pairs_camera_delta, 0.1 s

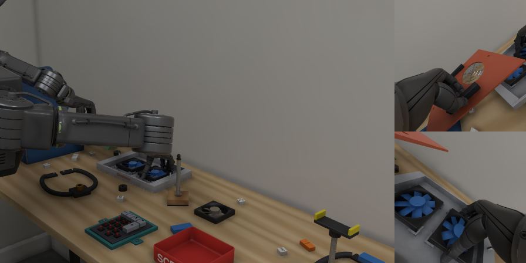R -133 128 1556, -17 88 44, 63 -25 74, 80, tips 14 -14 102, 18 80 107, 4 79 105, -10 78 102, -23 78 91. L -360 -23 1621, 11 90 43, -67 38 -64, 6, tips 12 -29 104, 17 -48 105, 3 -48 106, -11 -48 102, -23 -44 92. Base. Camera 629, 3 -95 -31

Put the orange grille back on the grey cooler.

R: position x=+0 y=+0 z=+0 rotation rx=+0.1 ry=+0.1 rz=+0.0 grip=+1 thumb thumb_x=-1 thumb_y=-1 thumb_z=+0 index index_x=+0 index_y=+3 index_z=+0 middle middle_x=+0 middle_y=+3 middle_z=+0 ring ring_x=+0 ring_y=+3 ring_z=+0 little little_x=+0 little_y=+3 little_z=-1 | L: position x=+0 y=+0 z=+0 rotation rx=+0.0 ry=-0.1 rz=-0.1 grip=-6 thumb thumb_x=+1 thumb_y=-35 thumb_z=-20 index index_x=-1 index_y=+25 index_z=-14 middle middle_x=+1 middle_y=+13 middle_z=-7 ring ring_x=+1 ring_y=+5 ring_z=-2 little little_x=+0 little_y=+0 little_z=+0
